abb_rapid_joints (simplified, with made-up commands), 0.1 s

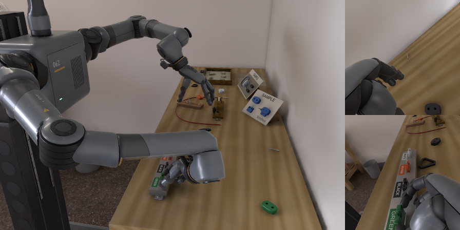R joints 57 46 -62 73 125 -91 -32, 473 -137 32, -77 -3 -64, 10 98 -16, 15, tips 17 24 107, 26 67 109, 6 44 68, -13 41 61. L joints 60 86 -54 120 -113 65 -125, 520 198 169, 0 0 -100, -100 0 0, 96, tips 17 13 122, 29 -106 123, 6 -107 125, -18 -107 121. Torso joints 613. Base. Camera 683 -889 592, -21 89 -40, 98 22 -2
T_ROB_R: MoveAbsJ [56.8,46.1,-61.7,72.9,125.3,-91.4,-31.7], v10, fine, tool0;
T_ROB_R: g_MoveTo 14.7;
T_ROB_R: Set_thumb [16.8,24.5,107.4];
T_ROB_R: Set_index [25.8,67.3,109.4];
T_ROB_R: Set_middle [5.6,44.0,68.2];
T_ROB_R: Set_ring [-13.3,40.9,60.5];
T_ROB_L: MoveAbsJ [60.1,86.2,-54.4,119.9,-113.3,65.2,-125.0], v10, fine, tool0;
T_ROB_L: g_MoveTo 96.0;
T_ROB_L: Set_thumb [16.9,12.6,122.0];
T_ROB_L: Set_index [29.1,-106.0,123.5];
T_ROB_L: Set_middle [5.6,-106.9,124.6];
T_ROB_L: Set_ring [-18.0,-107.0,121.0];
Set_torso [612.7];
Set_base [0.0,0.0,0.0];

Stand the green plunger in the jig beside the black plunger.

T_ROB_R: MoveAbsJ [56.5,45.7,-61.8,72.3,124.9,-91.4,-32.2], v40, fine, tool0;
T_ROB_R: g_MoveTo 12.0;
T_ROB_R: Set_thumb [17.3,25.9,106.7];
T_ROB_R: Set_index [25.8,63.9,107.9];
T_ROB_R: Set_middle [5.6,44.0,67.7];
T_ROB_R: Set_ring [-13.4,41.6,60.0];
T_ROB_L: MoveAbsJ [60.2,86.3,-54.4,119.9,-113.3,65.2,-124.9], v10, fine, tool0;
